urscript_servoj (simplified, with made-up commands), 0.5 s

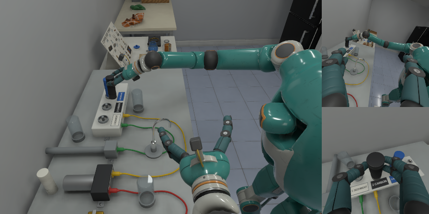R joints 62 52 -32 82 25 -63 139, 732 -356 1024, 83 -20 -52, -23 -97 0, 30, tips 0 -23 144, 12 24 146, -12 23 146. L joints 47 43 10 104 -58 79 -113, 437 149 1204, 2 -100 -7, -97 -4 25, 126, tips 0 75 145, 12 -74 147, -12 -74 147. Torso joints 472. Base. Camera 513 505 1554, 0 -78 -63, -100 2 -2
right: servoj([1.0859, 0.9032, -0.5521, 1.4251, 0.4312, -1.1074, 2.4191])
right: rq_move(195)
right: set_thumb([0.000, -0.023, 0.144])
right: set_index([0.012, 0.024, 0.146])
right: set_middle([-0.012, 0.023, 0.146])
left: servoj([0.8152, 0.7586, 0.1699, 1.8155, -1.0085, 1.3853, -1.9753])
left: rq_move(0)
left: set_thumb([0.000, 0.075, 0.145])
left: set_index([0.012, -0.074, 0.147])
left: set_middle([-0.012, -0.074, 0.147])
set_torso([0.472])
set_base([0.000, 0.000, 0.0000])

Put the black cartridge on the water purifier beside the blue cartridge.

right: servoj([1.1563, 0.7878, -0.5877, 1.1493, 0.3511, -0.9648, 2.4116])
right: rq_move(225)
right: set_thumb([0.000, 0.008, 0.129])
right: set_index([0.012, -0.003, 0.136])
right: set_middle([-0.012, -0.002, 0.136])
left: servoj([0.8137, 0.7575, 0.1700, 1.8148, -1.0082, 1.3857, -1.9765])
set_base([0.000, 0.000, -0.0002])
